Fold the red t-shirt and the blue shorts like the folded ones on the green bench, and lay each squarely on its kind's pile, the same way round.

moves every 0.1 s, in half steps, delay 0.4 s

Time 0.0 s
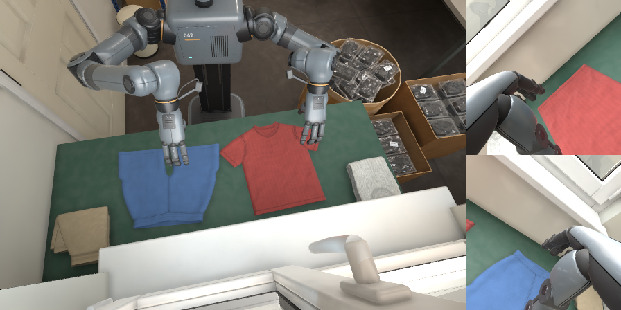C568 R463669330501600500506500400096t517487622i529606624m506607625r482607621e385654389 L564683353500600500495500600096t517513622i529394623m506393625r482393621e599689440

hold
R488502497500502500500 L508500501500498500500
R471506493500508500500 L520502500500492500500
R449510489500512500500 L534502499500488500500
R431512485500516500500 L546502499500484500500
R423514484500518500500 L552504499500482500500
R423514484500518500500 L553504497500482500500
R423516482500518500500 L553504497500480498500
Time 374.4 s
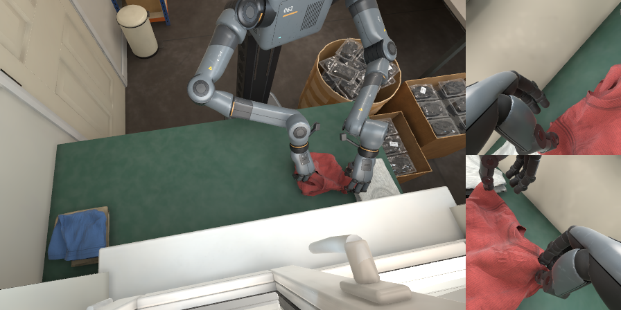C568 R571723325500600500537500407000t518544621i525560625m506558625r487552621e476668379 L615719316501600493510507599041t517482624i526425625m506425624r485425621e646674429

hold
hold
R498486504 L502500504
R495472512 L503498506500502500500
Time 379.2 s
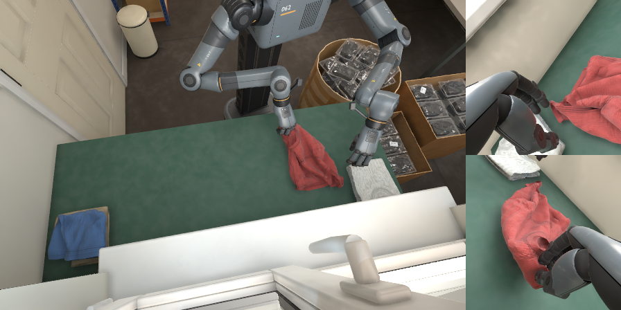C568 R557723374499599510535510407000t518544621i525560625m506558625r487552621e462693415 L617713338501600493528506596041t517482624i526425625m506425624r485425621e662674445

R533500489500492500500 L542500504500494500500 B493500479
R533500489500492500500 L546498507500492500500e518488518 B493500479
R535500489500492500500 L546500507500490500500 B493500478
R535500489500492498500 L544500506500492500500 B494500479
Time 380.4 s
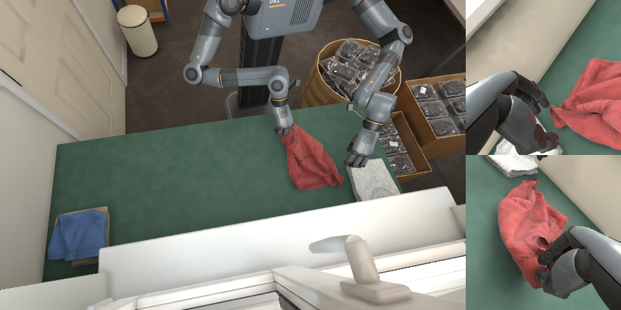C568 R556723375499600510535509407000t518544621i525560625m506558625r487552621e466697424 L616712338501600493529507595041t517482624i526425625m506425624r485425621e662671445

R508500501500498500500 L513498507
R506500501 L510498505500498500500
R504500500500498500500 L506500503500498500500
R504498500 L504502502
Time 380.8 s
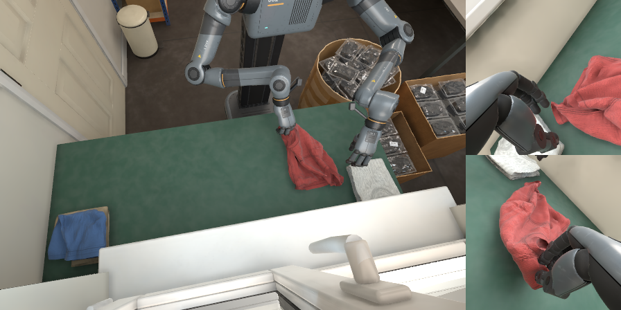C568 R558723375499600510536510407000t518544621i525560625m506558625r487552621e467697424 L618713339501600494528506596041t517482624i526425625m506425624r485425621e663671447

hold
hold
hold
hold
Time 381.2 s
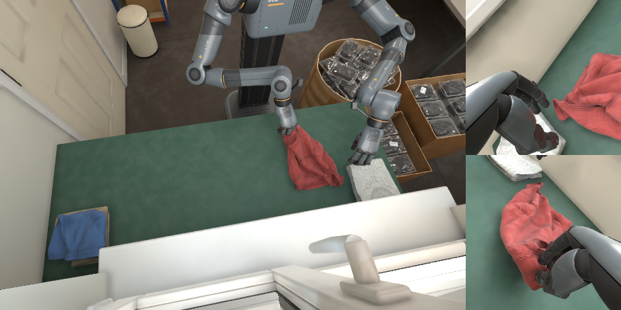C568 R559723375499600510537510408000t518544621i525560625m506558625r487552621e468697423 L620712340501600493527506596041t517482624i526425625m506425624r485425621e664670448

L484500502502508500500
L468502503502516500500
L451506503504522500500
L441508504506526499500
L437510504506530499500
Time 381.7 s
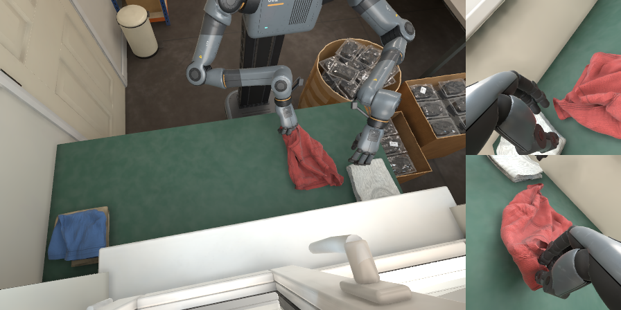C568 R559723375499600510537510408000t518544621i525560625m506558625r487552621e468697423 L619713340501600494527506596041t517482624i526425625m506425624r485425621e664670448

L435514504506530501500
L439516504504528500500
L439518506502528500500
L439520506502526500500
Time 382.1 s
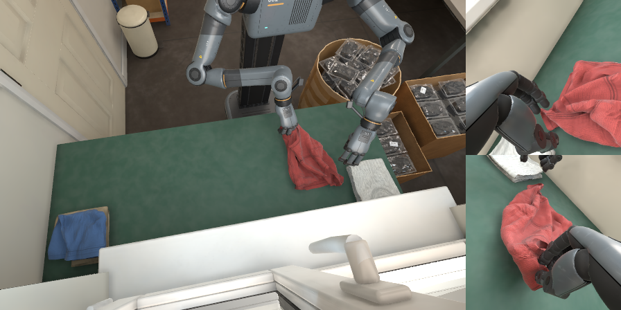C568 R559723375499600510537510408000t518544621i525560625m506558625r487552621e468697423 L608714341501600497544502590041t517482624i526425625m506425624r485425621e661670442

L441524504502522500500
L443530504500522500500
L447532505500520500500
L457526504500516500500
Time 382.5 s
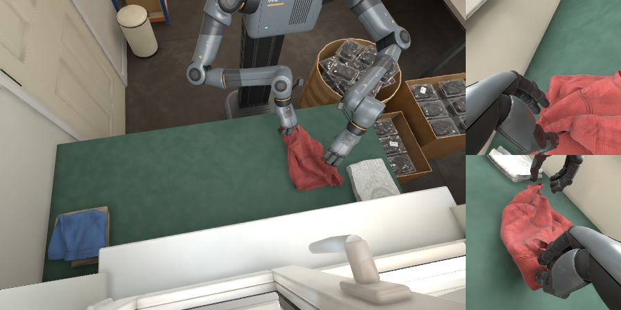C568 R559723375499600510537510408000t518544621i525560625m506558625r487552621e468697423 L594718342500600500563500578041t517482624i526425625m506425624r485425621e655672437

L470520503500512500500
L486510501
hold
hold
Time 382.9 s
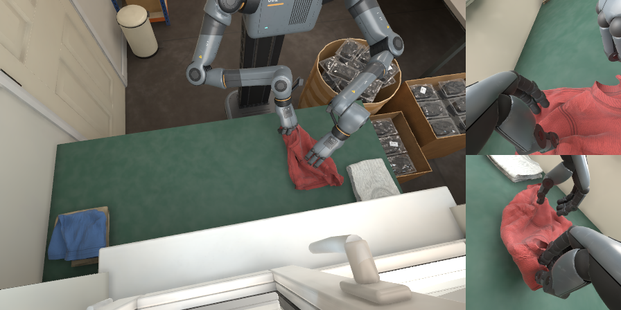C568 R559723375499600510537510408000t518544621i525560625m506558625r487552621e468697423 L582724343500600500574499567041t517482624i526425625m506425624r485425621e649674432

L502504502t500497500i500503500m500502500r500503500
L502510504t500496500i500502500m500501500r500504500
L501514506500500502500t501484497i499508499m500504499
L501516508t500499500i500501500m500501500
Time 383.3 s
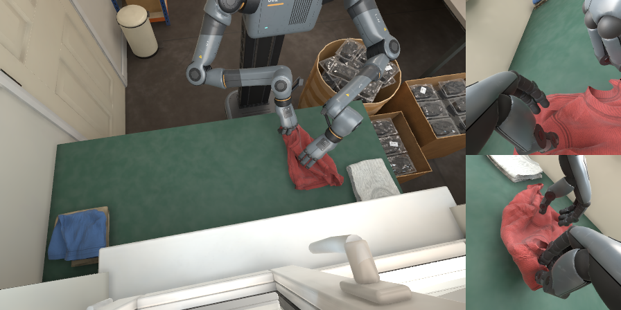C568 R559723375499600510537510408000t518544621i525560625m506558625r487552621e468697423 L580726343500600500577500564041t517482624i526425625m506425624r485425621e648675432

L501516508t501489498i499507499m500504500
L503518508t500505502i500499501m500501501
L501514506t500504501
L500508502
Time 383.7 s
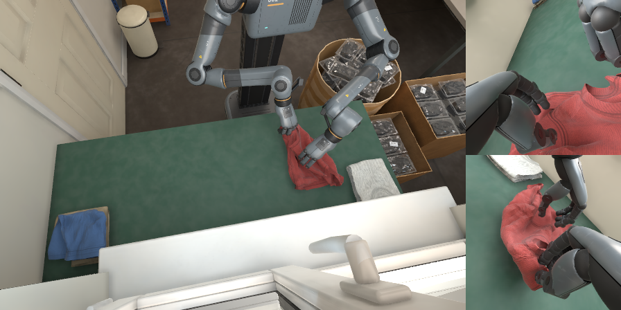C568 R559723375499600510537510408000t518544621i525560625m506558625r487552621e468697423 L580729344500600500577500564027t517472622i526430624m506428624r485428621e648676433

L500504502
hold
hold
hold
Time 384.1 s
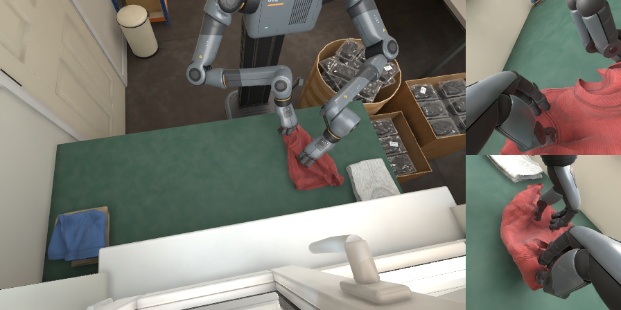C568 R559723375499600510537510408000t518544621i525560625m506558625r487552621e468697423 L580732346500600500577500564031t517476624i526430625m506429625r485429621e649677434

L500504498
L500512498
L500516500
L500514502
L500512502
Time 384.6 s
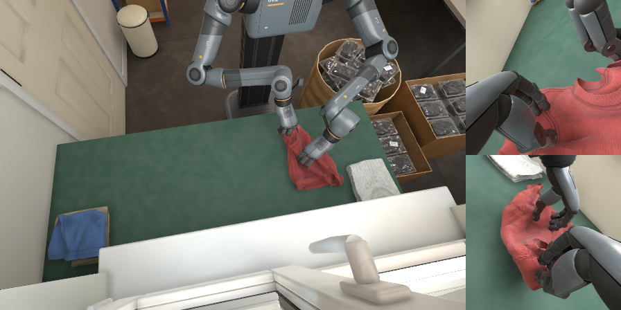C568 R559723375499600510537510408000t518544621i525560625m506558625r487552621e468697423 L580733346500600500577500564032t517477624i526430625m506429625r485429621e649678434

L500510500
L500506500
L500504500
L500504500
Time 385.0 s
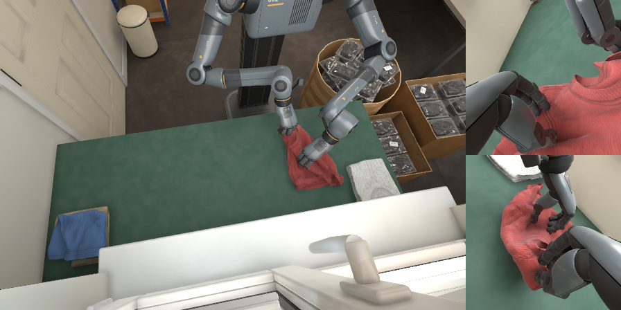C568 R559723375499600510537510408000t518544621i525560625m506558625r487552621e468697423 L580736346500600500577500564032t517477624i526430625m506429625r485429621e648679434

L500504502
L500504502
L500504500
hold
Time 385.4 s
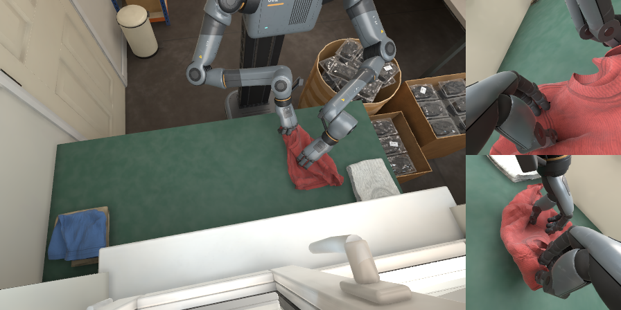C568 R559723375499600510537510408000t518544621i525560625m506558625r487552621e468697423 L580737346499600500577500564032t517477624i526430625m506429625r485429621e648679434

L500502500
L500502500
hold
hold
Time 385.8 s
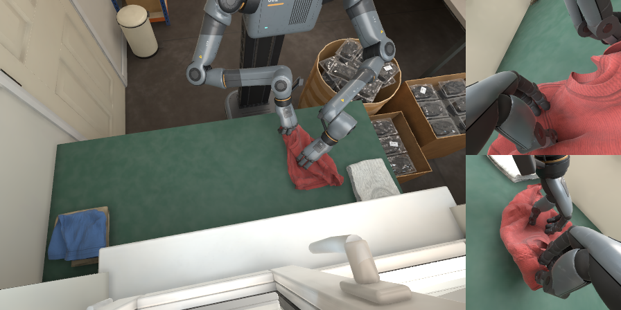C568 R559723375499600510537510408000t518544621i525560625m506558625r487552621e468697423 L580738346499600500577500564032t517477624i526430625m506429625r485429621e647679435

Lt500497500i500504500m500503500r500503500
L498502498t500491500i499507500m500509500r501508500
L496504496t500494500m500511500r501511500
L494502495t500495500i499507500m500506500r500505500
L494502497t500496500m500504500r500504500
L494504497t500493498i500505498m500503499r501506500
L494504495t502480493i499512495m500507497r501508500
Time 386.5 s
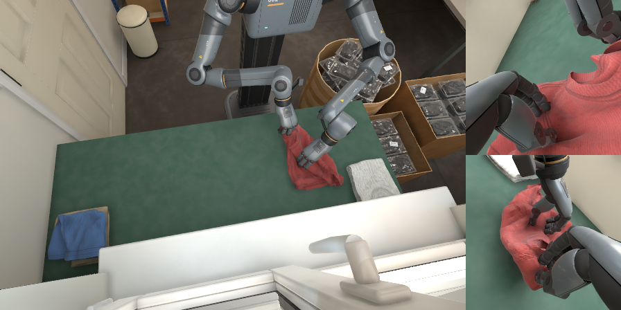C568 R559723375499600510537510408000t518544621i525560625m506558625r487552621e468697423 L580738345499600500577500564022t517472624i525434625m506434625r486434621e647680434

Lt503474490i499515494m500509497
Lt502482494i499510497m500506498
L500502500t502487496i499508498m500504499
Lt501491497i499507498r500502500
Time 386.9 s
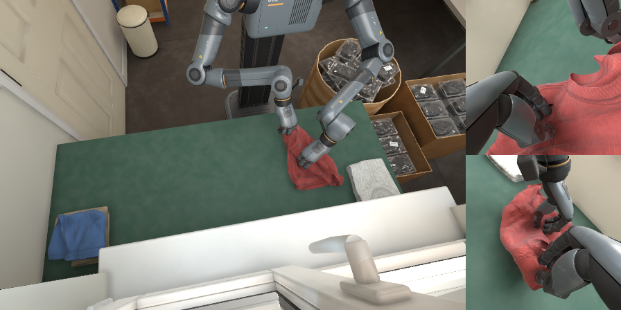C568 R559723375499600510537510408000t518544621i525560625m506558625r487552621e468697423 L579739344500600500577500564009t517467623i525441624m506441624r486441621e645680433

Lt501494498i500505499m500503499r500503500
Lt500496499i500504499
Lt500498500i500502500m500502500
Lt500499500
Lt500499500i500501500m500501500r500501500
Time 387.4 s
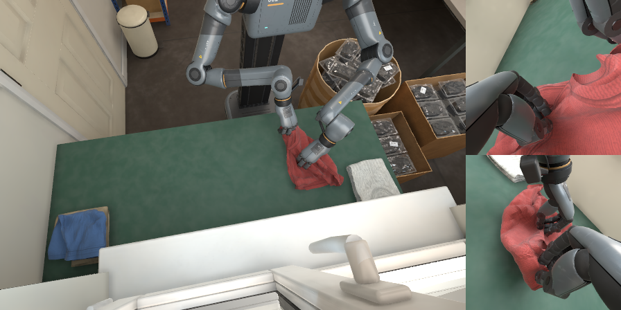C568 R559723375499600510537510408000t518544621i525560625m506558625r487552621e468697423 L578739344499600500577500564001t517462622i524444624m506443624r487447621e645680433

Lt500497499i500503499m500502499r500502500
Lt502486495i499509497m500505498
L502504502t504474488i499515493m500509496
L502506502t505468483i498519491m500510495
Lt505468483m500510495
L502504500500500500500
Lm500511495
Lt505468483i498520490r500501500
hold
L502506502
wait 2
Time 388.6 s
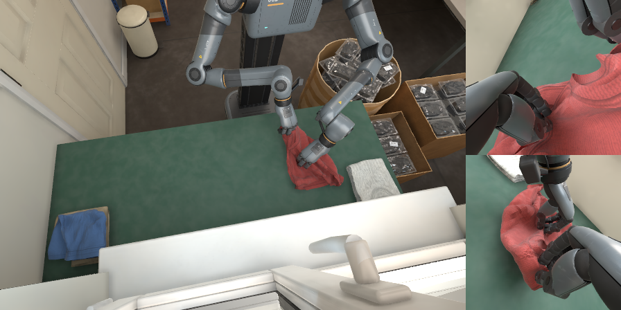C568 R559723375499600510537510408000t518544621i525560625m506558625r487552621e468697423 L578739344499600499577501564000t517461622i524445624m506445624r487450621e645680433

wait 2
R500498498 L502496502
R500496498 L504484502500498498500
R498492496 L506472503500496498500
R497488494498500500500 L506462503500494500500
R497488494 L508460503500492500500
R497486492498498500500 L510462503502492500500
R497484490496498500500 L510464503502490500500
